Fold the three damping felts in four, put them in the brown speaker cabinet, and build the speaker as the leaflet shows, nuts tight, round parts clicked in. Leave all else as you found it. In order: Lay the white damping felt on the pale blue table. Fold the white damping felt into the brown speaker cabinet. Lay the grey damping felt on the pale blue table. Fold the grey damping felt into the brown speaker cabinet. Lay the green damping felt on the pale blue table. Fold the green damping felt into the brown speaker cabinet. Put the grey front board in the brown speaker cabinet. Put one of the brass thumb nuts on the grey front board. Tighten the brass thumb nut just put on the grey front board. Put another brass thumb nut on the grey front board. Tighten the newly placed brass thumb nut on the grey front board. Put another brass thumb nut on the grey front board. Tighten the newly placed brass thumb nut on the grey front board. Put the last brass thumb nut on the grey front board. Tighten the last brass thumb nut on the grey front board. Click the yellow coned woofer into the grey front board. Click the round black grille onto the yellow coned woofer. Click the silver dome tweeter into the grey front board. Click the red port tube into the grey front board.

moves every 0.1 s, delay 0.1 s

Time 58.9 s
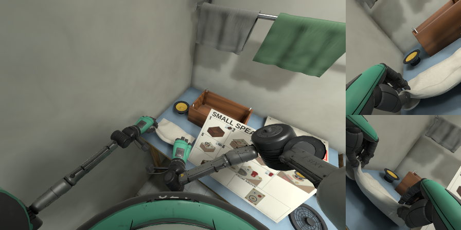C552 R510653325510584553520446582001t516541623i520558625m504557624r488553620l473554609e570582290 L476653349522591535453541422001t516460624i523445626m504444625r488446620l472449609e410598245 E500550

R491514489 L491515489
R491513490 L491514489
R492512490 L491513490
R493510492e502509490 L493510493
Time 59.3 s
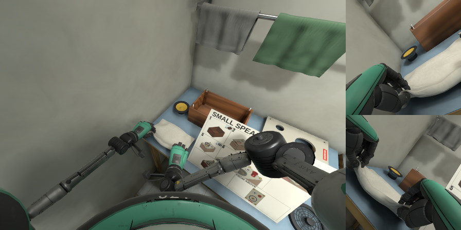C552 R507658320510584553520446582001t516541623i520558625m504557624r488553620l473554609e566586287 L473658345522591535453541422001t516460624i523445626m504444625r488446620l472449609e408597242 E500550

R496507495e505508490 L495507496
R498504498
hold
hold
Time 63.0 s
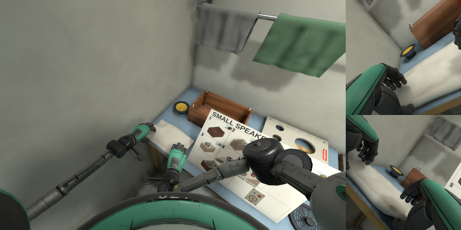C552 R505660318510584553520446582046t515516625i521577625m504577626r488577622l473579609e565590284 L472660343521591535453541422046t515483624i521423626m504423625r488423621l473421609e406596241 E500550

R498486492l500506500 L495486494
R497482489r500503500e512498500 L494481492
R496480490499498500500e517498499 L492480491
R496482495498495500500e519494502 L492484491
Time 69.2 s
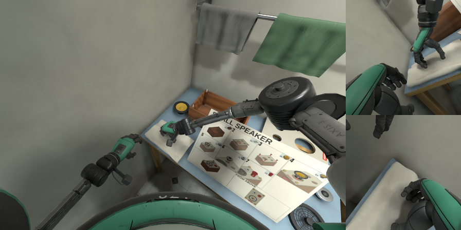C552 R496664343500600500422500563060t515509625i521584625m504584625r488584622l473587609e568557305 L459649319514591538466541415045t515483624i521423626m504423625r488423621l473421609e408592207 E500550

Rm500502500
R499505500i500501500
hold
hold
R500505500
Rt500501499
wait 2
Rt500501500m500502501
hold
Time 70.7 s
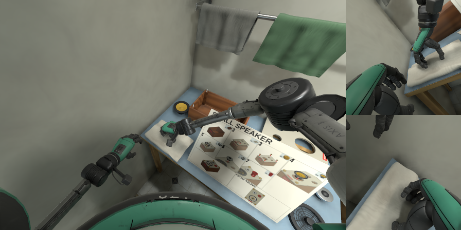C552 R495664343500600500422499563054t515513624i521581625m504581625r488580622l473582609e568557304 L459649319514591538466541415045t515483624i521423626m504423625r488423621l473421609e408592207 E500550

R500506499i500495500m500495500r500495500
Rt500504500i500495500m500495500r500495500l500495500
R501505499t500504500i500495500m500495500r500495500l500495500
Rt500505500i500495500r500495500l500495500
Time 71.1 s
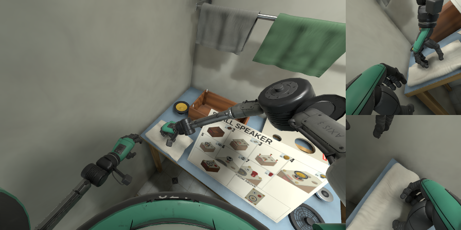C552 R495664343500600500422499563047t515515624i521577625m504577625r488575622l473577609e567557305 L459649319514591538466541415045t515483624i521423626m504423625r488423621l473421609e408592207 E500550

Ri500495500m500496500r500495500l500495500
R500506500t501505500i500495500m500496500r500495500l500495500
Rt501505500i500495500m500496500r500495500l500495500
Ri500495500m500496501r500495500l500495500
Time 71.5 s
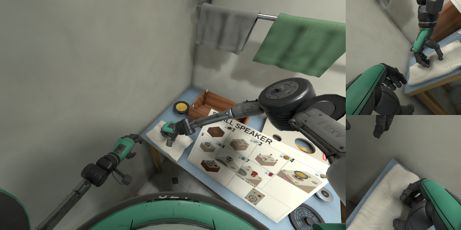C552 R495664343500600500422499563041t514517624i521574625m504573625r488569622l473571609e568557305 L459649319514591538466541415045t515483624i521423626m504423625r488423621l473421609e408592207 E500550

R501505499t500505500i500494500m500496501r500495500l500495500
Rt500506500i500494500m500496500r500495500l500495500
Rt500506500i500494500m500495500r500495500l500495500
Rt500506500i500493500m500495500r500494500l500495500
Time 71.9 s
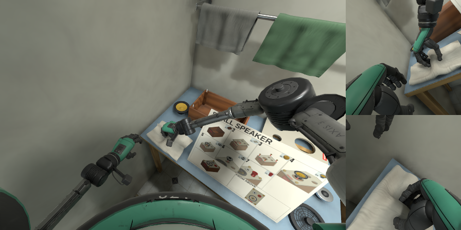C552 R495664343500600500422500563032t515521625i521568626m504568625r488562622l473564609e568557305 L459649319514591538466541415045t515483624i521423626m504423625r488423621l473421609e408592207 E500550

Rt500506500i500493500m500495500r500494500l500495500
Rt500507500i500493499m500495500r500494500l500495500
Rt500507499i500492499m500495500r500494500l500495500
Rt501508499i500492499m500495500r500494499l500495500
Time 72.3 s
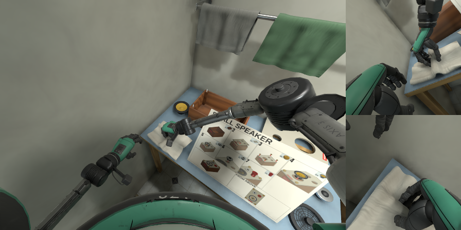C552 R495664343500600500422500563022t514525625i521562626m504562625r488555622l473557609e568557305 L459649319514591538466541415045t515483624i521423626m504423625r488423621l473421609e408592207 E500550

Rt501504499m500495500r500494499l500495500
Ri500498499m500495500r500495499l500495500
Rm500494500
Rm500494499
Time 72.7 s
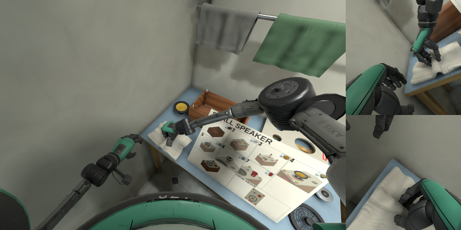C552 R495664343500600500422500563018t515525625i521559626m504558626r487549622l473551610e568557305 L459649319514591538466541415045t515483624i521423626m504423625r488423621l473421609e408592207 E500550

Rt501509499i500496499m500498499r500502500l500503500
Rt502520495i499490497m501496497
R501505499t503530490i499484494m501493496l500502500
Rt503533488i499483493m501491496
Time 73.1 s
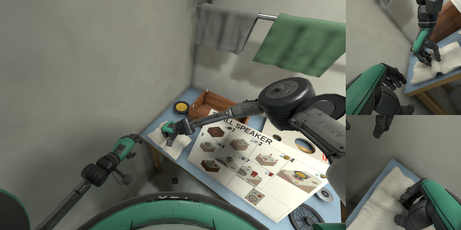C552 R495664343500600500422500563016t515526625i521558626m504556625r487550622l473552609e567557305 L459649319514591538466541415045t515483624i521423626m504423625r488423621l473421609e408592207 E500550

hold
R499505500i499485494r500499500l500499500
Rm500491497
R500506499i498484494r500498500
Rt501526489m500491496l500499500
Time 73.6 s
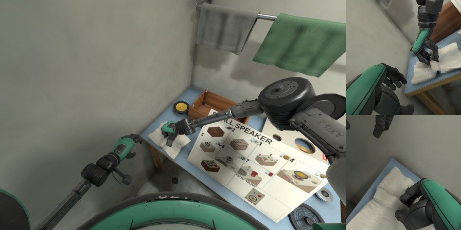C552 R495664343500600500422500563006t517534623i522555625m504555625r487550622l473551609e567557305 L459649319514591538466541415045t515483624i521423626m504423625r488423621l473421609e408592207 E500550

R500505499t502527489i498483493m500491496r500498500l500498500
hold
Rm501491496
hold
hold
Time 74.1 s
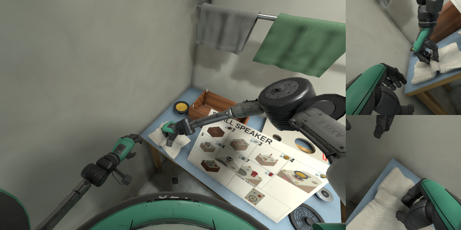C552 R495664343500600500422500563006t515534624i517555625m504554625r487548622l473549609e568557305 L459649319514591538466541415045t515483624i521423626m504423625r488423621l473421609e408592207 E500550

R500506500
Rm500491496
hold
R501505500t503528489
Rm501491496
Rr501499499
Ri502482493
hold
Rm501490495
R499501501500500500500t503528488
hold
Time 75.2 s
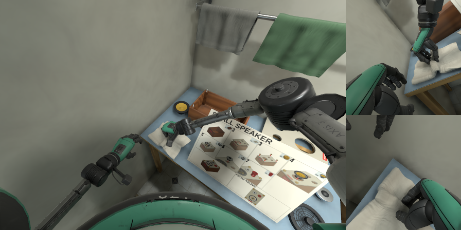C552 R495664343500600500422500563005t515534624i516555626m503554626r488549622l473549609e568557305 L459649319514591538466541415045t515483624i521423626m504423625r488423621l473421609e408592207 E500550

R500503501500501499500
R500501500
R501497500
R501493501
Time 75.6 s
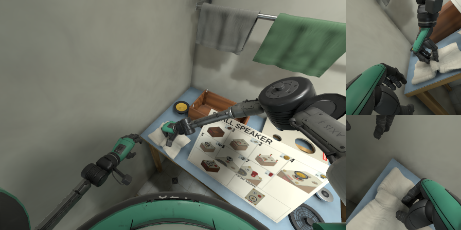C552 R495664343500600500422500563005t515534624i516555626m503553626r488548622l473549609e568556305 L459649319514591538466541415045t515483624i521423626m504423625r488423621l473421609e408592207 E500550

R500491501
R499489501
R499489500
R499486501499501500500
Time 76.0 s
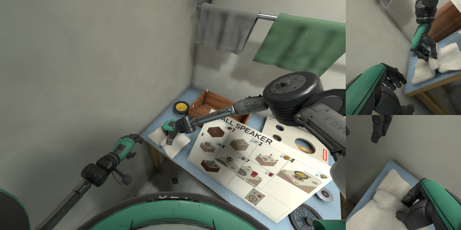C552 R496660343500600500423500563005t515534624i516555626m503553626r488548622l473549609e569553305 L459649319514591538466541415045t515483624i521423626m504423625r488423621l473421609e408592207 E500550

R499484501
R500481501500500499500
R500480501
R500479501
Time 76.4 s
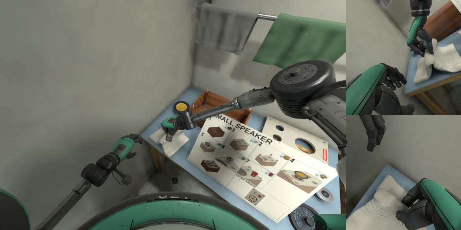C552 R496653343501600500423501564005t515534624i516555626m503553626r488548622l473549609e570547306 L459649319514591538466541415045t515483624i521423626m504423625r488423621l473421609e408592207 E500550

R500479501e515484498
R500478501e517487497
R500478501e516488497
R499479501499499500500e517488496
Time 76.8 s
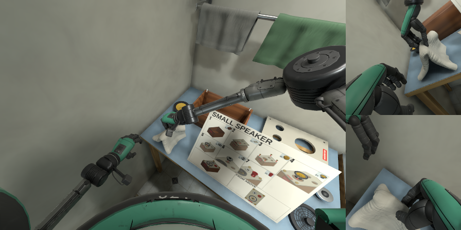C552 R497644344501600500423501564005t515534624i516555626m503553626r488548622l473549609e574541306 L459649319514591538466541415045t515483624i521423626m504423625r488423621l473421609e408592207 E500550

R500479501i503482493e518489495
R500479501e517491495
R500480501e513489496
R499485500t503529488m501490496e509487497
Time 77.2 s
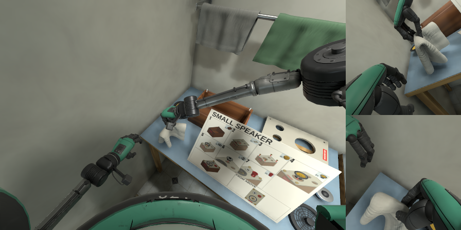C552 R497634344501600499422501563005t515534624i516555626m503553626r488548622l473549609e578537305 L459649319514591538466541415045t515483624i521423626m504423625r488423621l473421609e408592207 E500550

R499488501
R499494500500499500500i503481493
hold
Rt503530488m501490495
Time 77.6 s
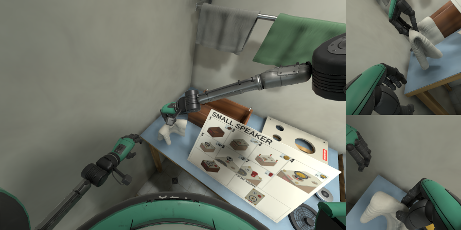C552 R497629344501600499422501562005t515534624i516555626m503552626r488548622l473549609e579533305 L459649319514591538466541415045t515483624i521423626m504423625r488423621l473421609e408592207 E500550

Ri503481492
Rm502490495
Rt502531487i499480492m502489495
Ri493483493
